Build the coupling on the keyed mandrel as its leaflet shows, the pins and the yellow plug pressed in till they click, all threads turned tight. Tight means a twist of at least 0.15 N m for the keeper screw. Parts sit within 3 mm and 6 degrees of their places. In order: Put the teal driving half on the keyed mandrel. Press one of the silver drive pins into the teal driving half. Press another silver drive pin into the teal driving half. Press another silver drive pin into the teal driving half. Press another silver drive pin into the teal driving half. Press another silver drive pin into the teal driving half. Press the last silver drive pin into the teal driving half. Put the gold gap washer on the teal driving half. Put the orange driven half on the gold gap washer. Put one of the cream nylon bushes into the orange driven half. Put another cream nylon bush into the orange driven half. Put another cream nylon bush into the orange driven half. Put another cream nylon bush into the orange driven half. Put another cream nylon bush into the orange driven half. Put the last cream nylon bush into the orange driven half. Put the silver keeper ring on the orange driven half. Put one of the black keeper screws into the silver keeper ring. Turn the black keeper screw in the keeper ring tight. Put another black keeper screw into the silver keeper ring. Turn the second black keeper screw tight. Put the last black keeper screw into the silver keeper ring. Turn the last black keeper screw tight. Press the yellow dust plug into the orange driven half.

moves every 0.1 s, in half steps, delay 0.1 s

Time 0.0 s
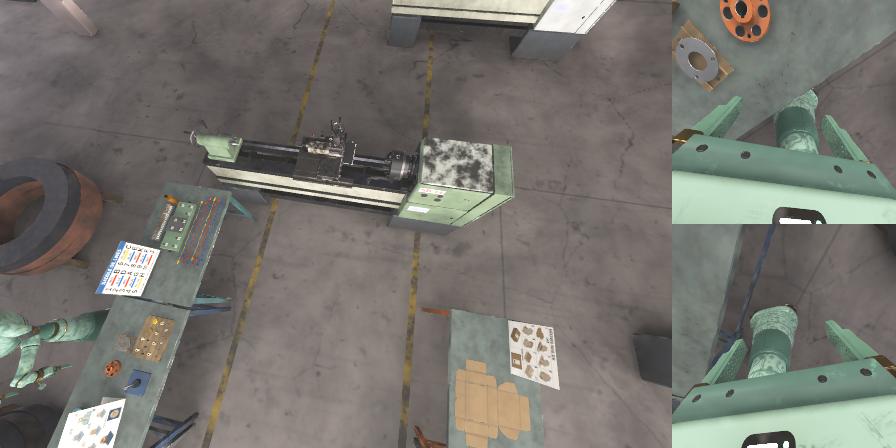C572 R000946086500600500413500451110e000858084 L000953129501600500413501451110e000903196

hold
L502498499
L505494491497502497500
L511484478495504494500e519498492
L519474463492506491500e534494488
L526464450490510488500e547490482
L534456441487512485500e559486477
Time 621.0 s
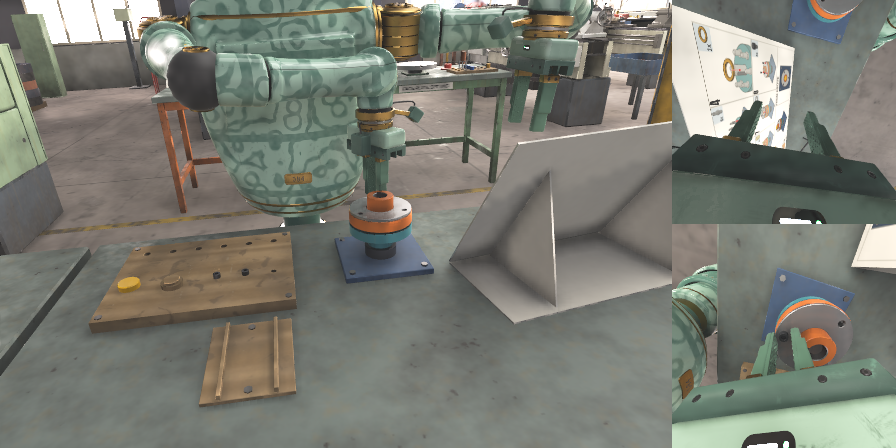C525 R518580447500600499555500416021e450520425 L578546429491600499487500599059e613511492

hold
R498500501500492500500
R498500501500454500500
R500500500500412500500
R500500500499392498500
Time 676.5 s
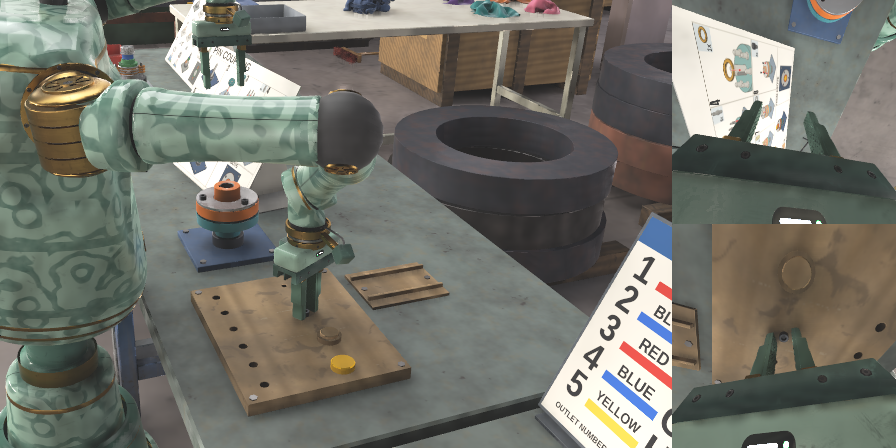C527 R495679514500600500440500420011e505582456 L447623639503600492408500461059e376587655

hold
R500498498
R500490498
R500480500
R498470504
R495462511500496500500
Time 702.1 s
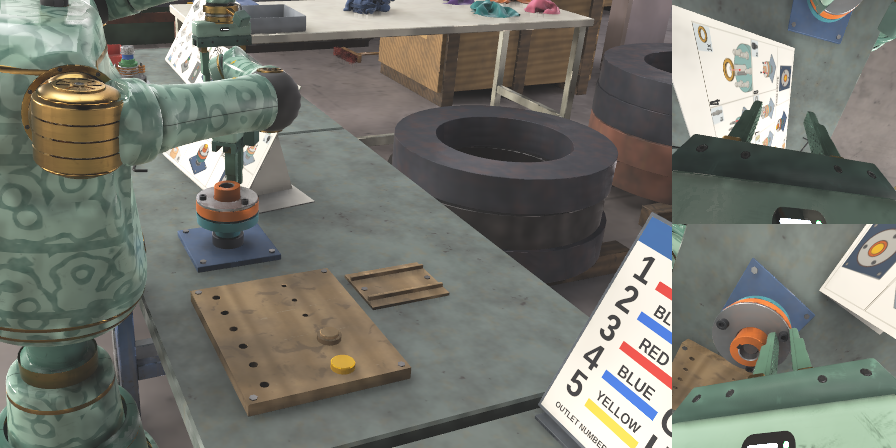C527 R459657591501600499503500600017e479592524 L447623639503600492408500461059e377587655

R498500500500388500500
R500500498500388500500
R500498498500390500500
R500498500500390500500e498492502
R498500500498388500500
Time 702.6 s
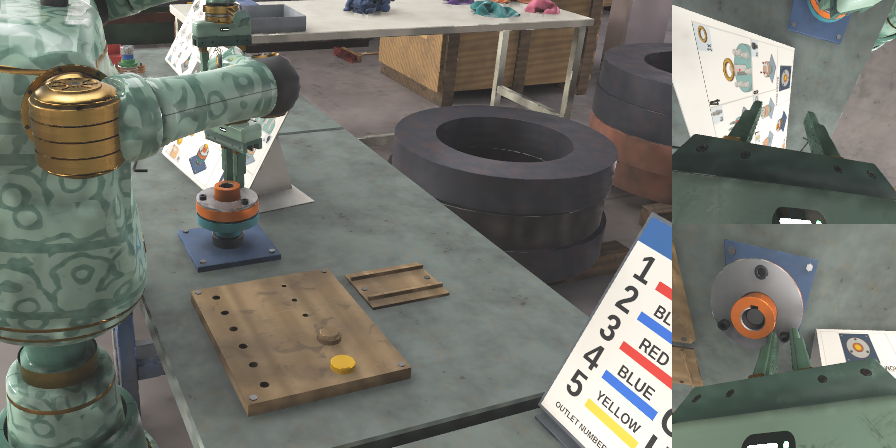C527 R459657592501600500421501561017e479588524 L447623639503600492408500461059e377587655

R500500498498388500500
R500498498500390502500
R500498500500390502500
R500500500500388500500
R500498500500388500500
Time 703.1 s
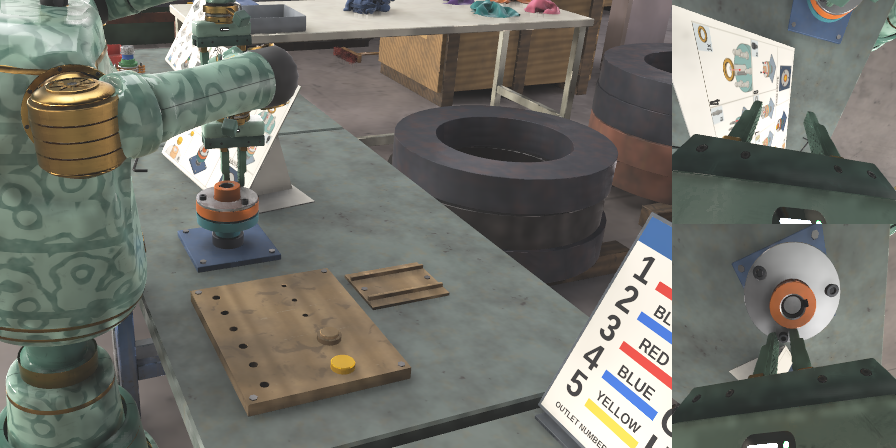C527 R458657592501600499407500463017e478585525 L447623639503600492408500461059e377587655

R500498498500390500500
R500500498500388502500
R498500498498388502500
R500500500498388500500
R500498500500396500500e500500500
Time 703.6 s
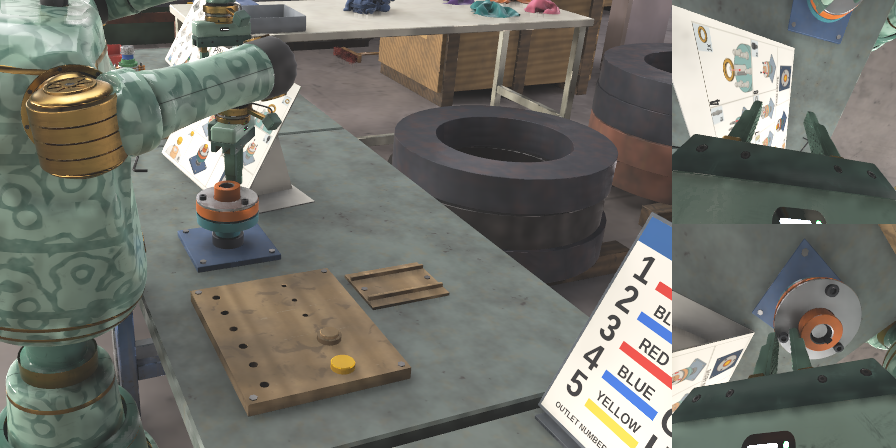C527 R459657592500600500485500401017e477582525 L447623639503600492408500461059e377587655

R500498500500436500500
R500498498500478500500
hold
R498500500500500500483
hold
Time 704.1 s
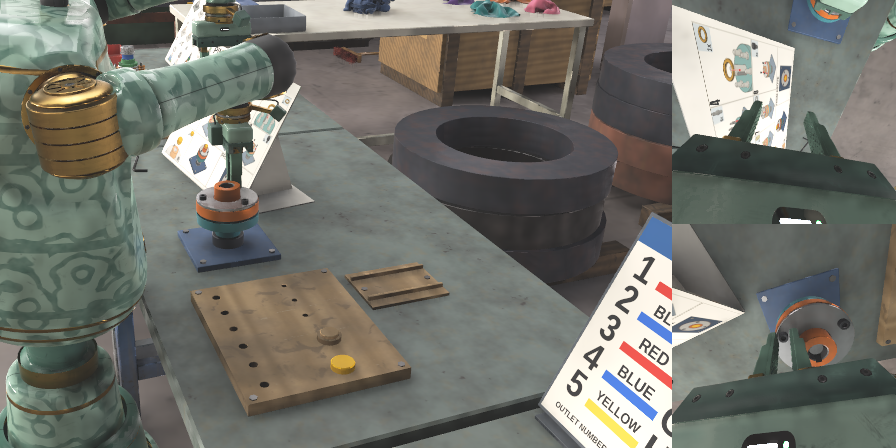C527 R459657592501600500535499406017e477582525 L447623639503600492408500461059e377587655

R500500498
hold
R500500498500508500500
R500500498500546500500
R500500498500588500500
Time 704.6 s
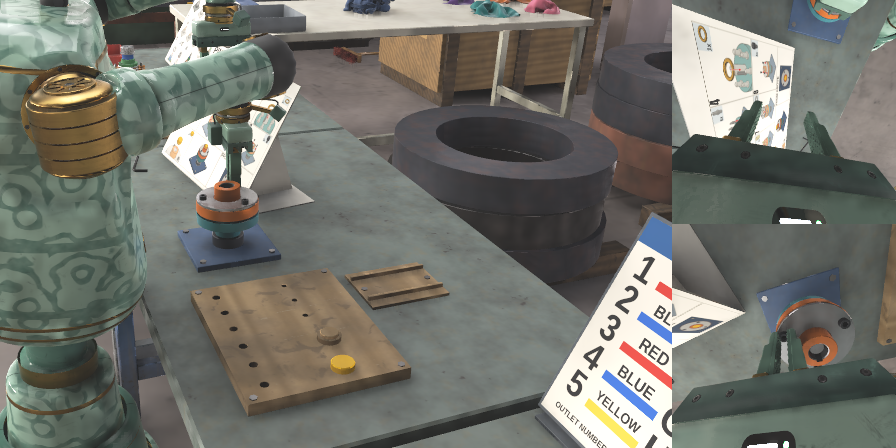C527 R458657592501600500533500406011e477582525 L447623639503600492408500461059e377587655

R500500498500608500500
R500500498500610500500
R500500498500610498500
R500500498500612498500
R500500498500612500500
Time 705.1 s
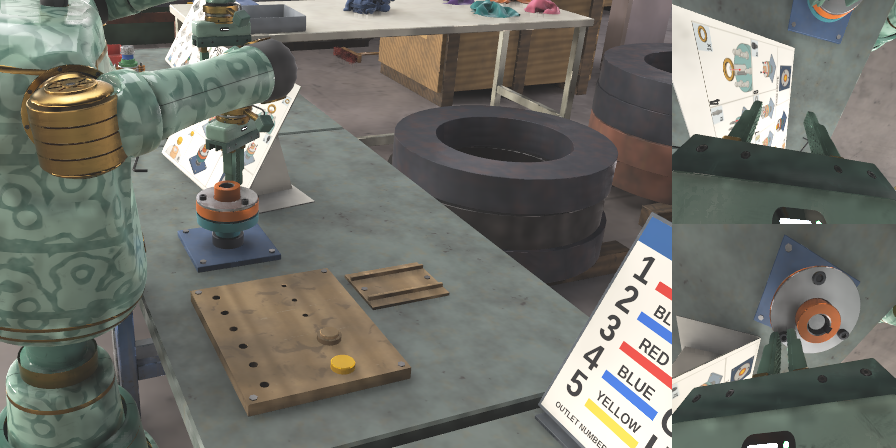C527 R458657592501600499443500418011e477583525 L447623639503600492408500461059e377587655

R500500498502612500500
R500500498500612500500e504516498
R500500498500610500500
R500500498500612500500
R500500500500612498500
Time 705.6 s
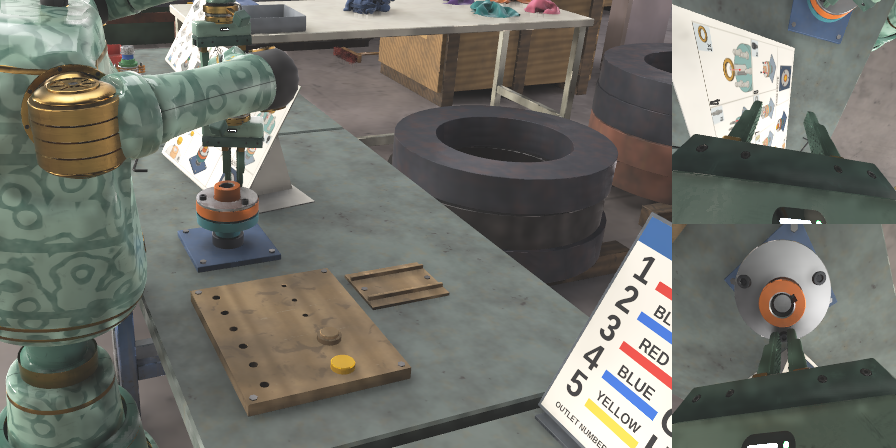C527 R458657592500600500400500508011e478586524 L447623639504600492408500461059e377587655

R500500500500612498500
R500500500500610500500
R500500500502612500500e504522498
R500500500502612500500
R500500500500612500500
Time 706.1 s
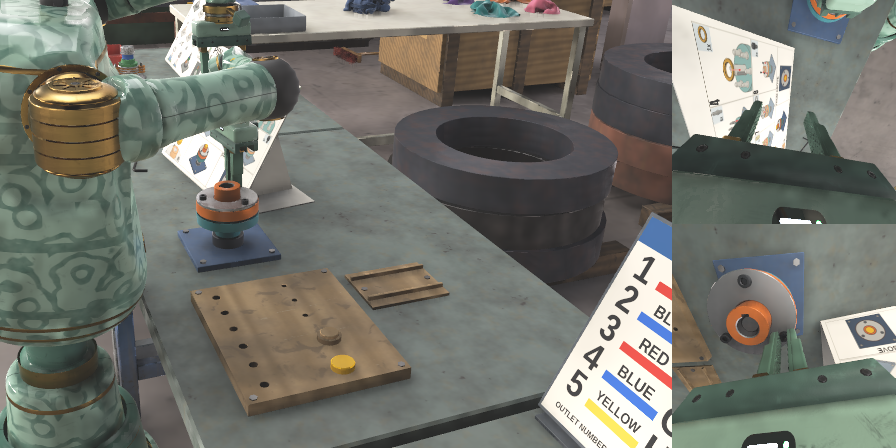C527 R458657592501600499456501590011e479590524 L447623639503600492408500461059e377587655

R500500500500612500500
R500500500500610500500
R500500500500610500500
R500498500500612500500
R500498500500604500510
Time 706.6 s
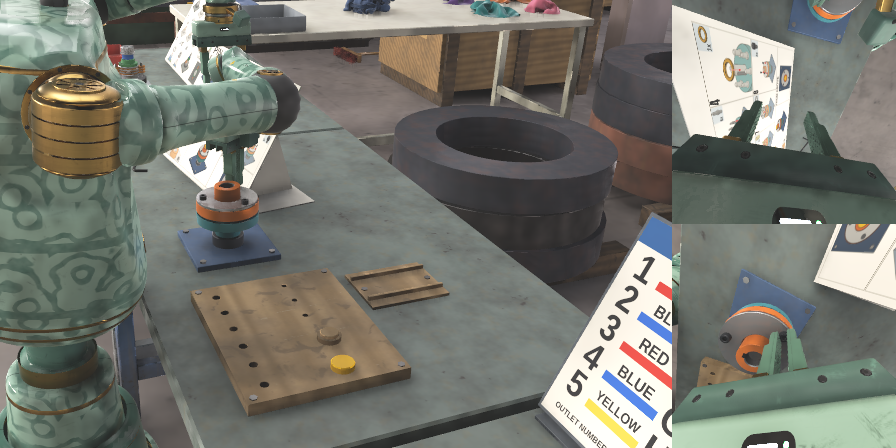C527 R458657592500600499556500583011e479595523 L447623639504600492408500461059e377587655

R500498500500564500506
R500498500502524500500
hold
hold
hold
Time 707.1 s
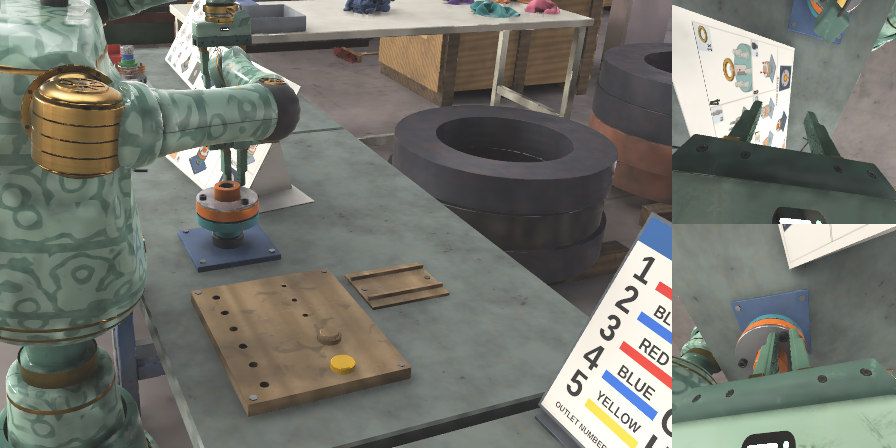C527 R459657592500600500589500546017e479597523 L447623639504600492408500461059e377587655

R500500498498452500500e498498502
R500500498498406500500
R498500500500390500500
R498500500500388500500
R500498498500388500500
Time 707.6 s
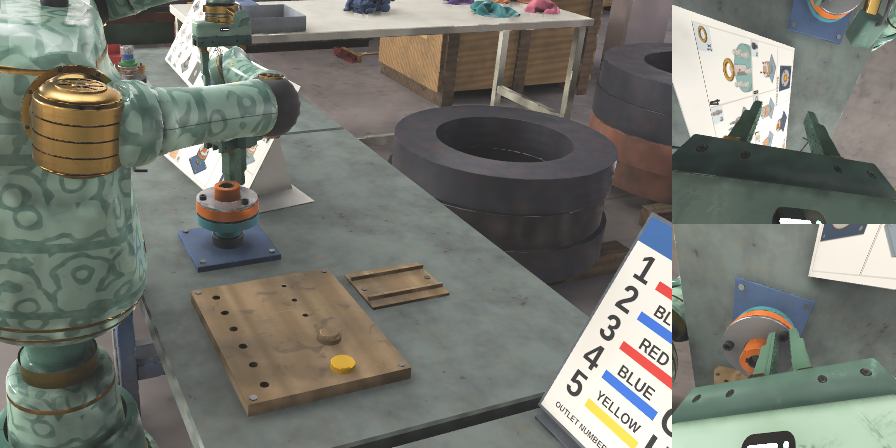C527 R459657592500600499552500585017e479595523 L447623639503600492408500461059e377587655

R500498498500390500500
R500498500500390500500
R498500500500388502500
R498500500500388502500
R500500498500388500500
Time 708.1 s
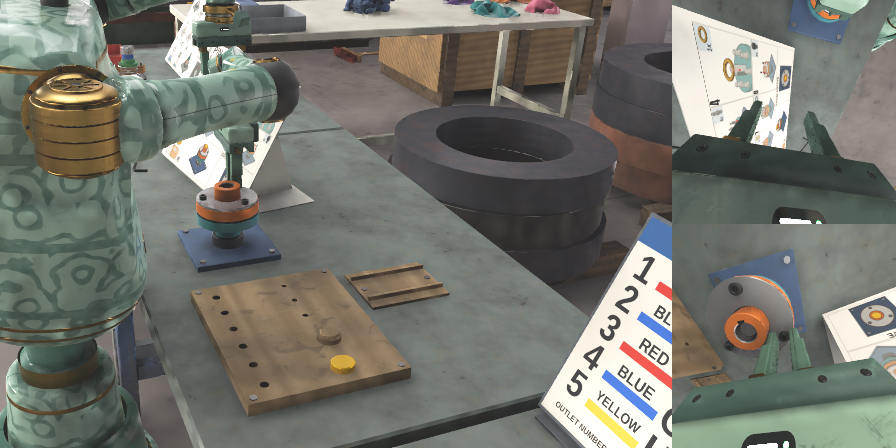C527 R459657592500600499453501588017e479590524 L447623639503600492408500461059e377587655

R500498498500388500500
R500498498500388500500e500492500
R500498500500390500500
R500500500500390500500
R500500500500388500500
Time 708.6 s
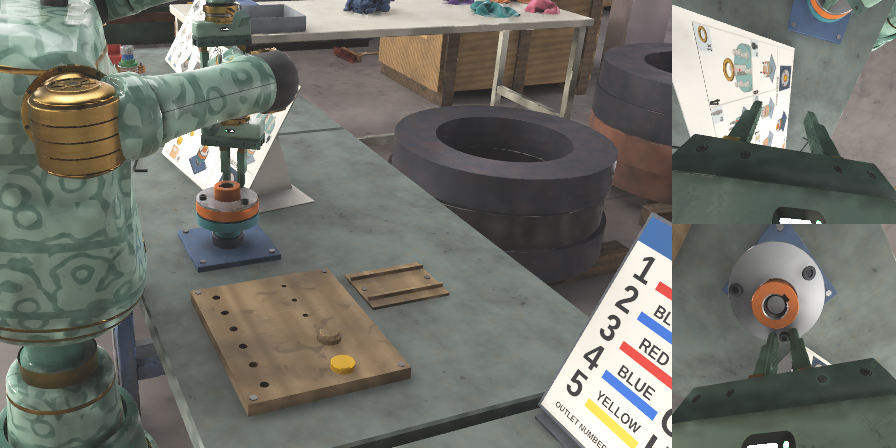C527 R459657592501600500400501503017e478586524 L447623639503600492408500461059e377587655

R500498498498396502500
R498498498498436502500
R498500500500476500500
R500500500
R500498500500500500483
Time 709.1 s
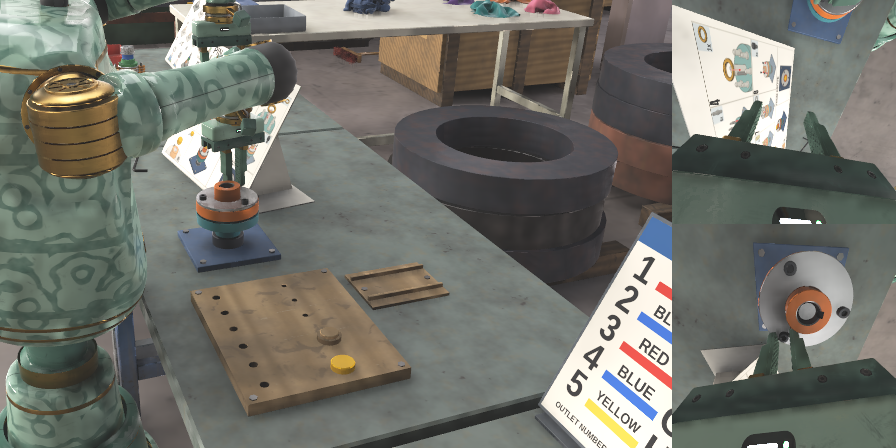C527 R458657592500600499422500437017e477584525 L447623639503600492408500461059e377587655

hold
hold
hold
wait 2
R500500498500546500500
R500500498502594500500
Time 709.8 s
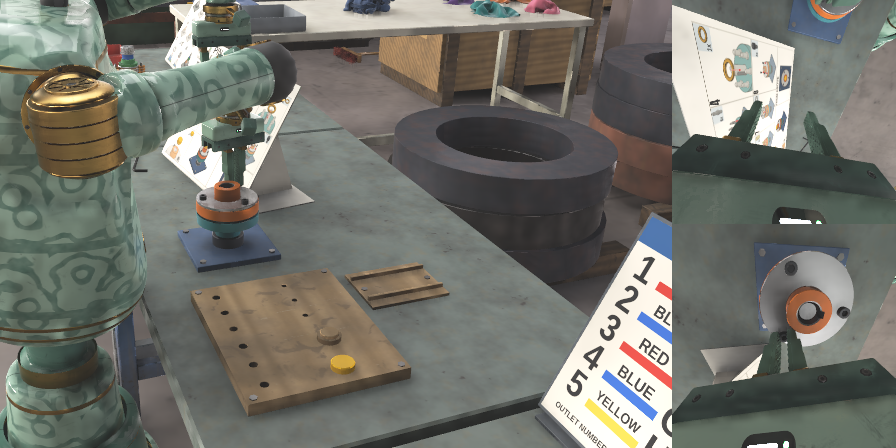C527 R459657592500600499422500437011e477584525 L447623639503600492408500461059e377587655

R500500498502612498500
R500500500500610500500e502518500
R500500500500610500500
R500500500500612500500
R500500500500612500500
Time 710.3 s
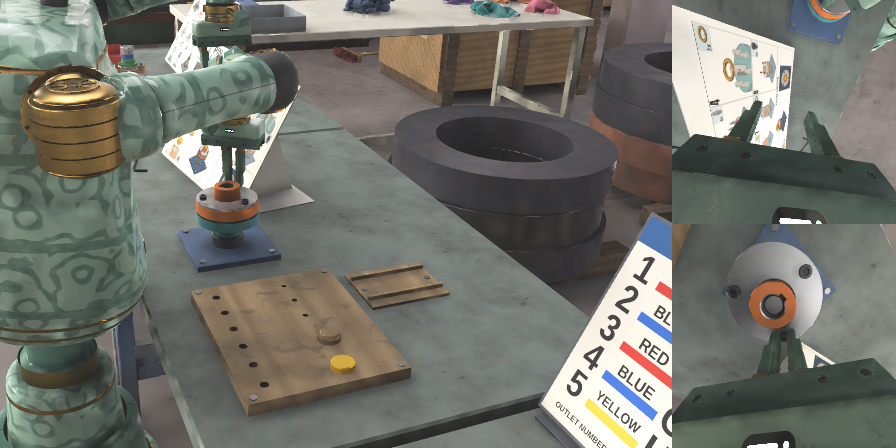C527 R459657592500600500407501538011e478588524 L447623639503600492408500461059e377587655

R500500500500612498500
R500500500500612498500
R500498500502612500500
R500500500500496500500
hold
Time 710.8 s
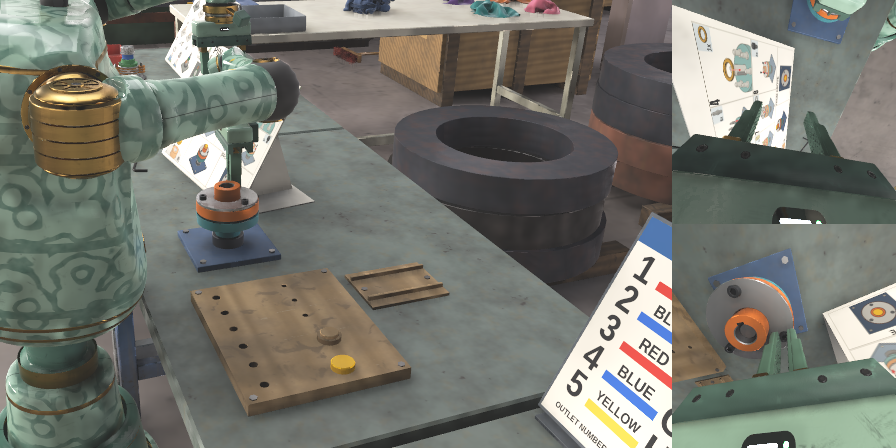C527 R459657592501600500476500597011e479590524 L447623639504600492408500461059e377587655

hold
hold
hold
R500500498500520500500
R500500498500538500500
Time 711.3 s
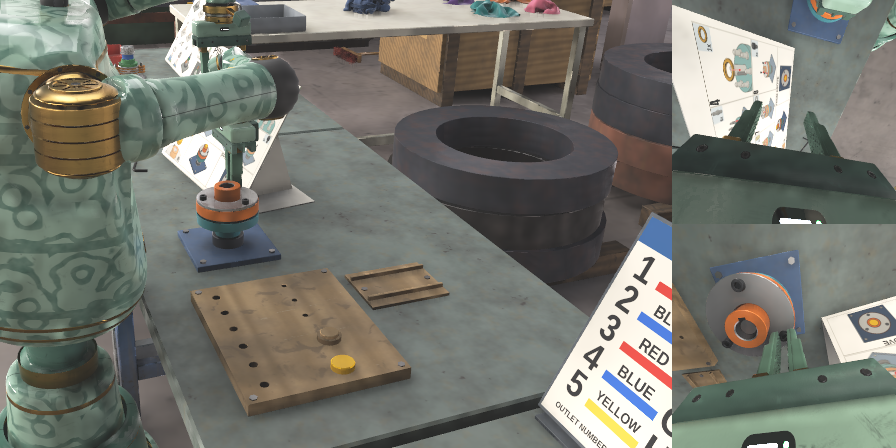C527 R459657592501600499456501590011e478589524 L447623639503600492408500461059e377587655

R498500498500530500500
hold
hold
R494500501500502500500
R490500501
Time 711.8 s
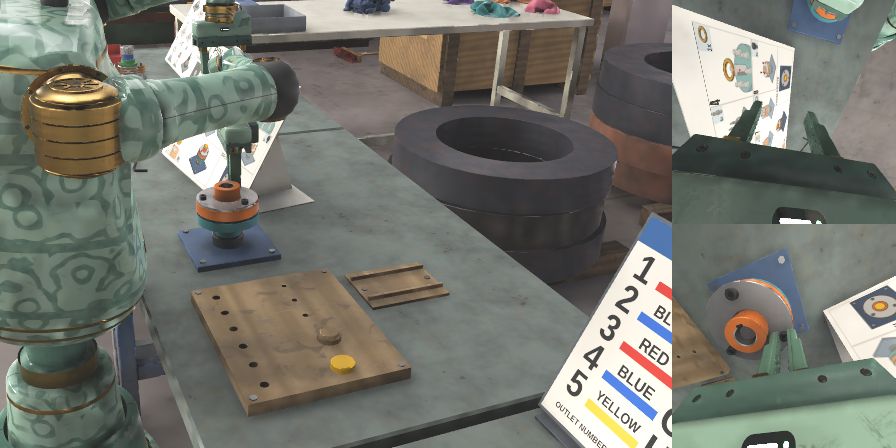C527 R459657592501600499472501596011e479590524 L447623639503600492408500461059e377587655

R488500501
R486500501
hold
hold
R494500501
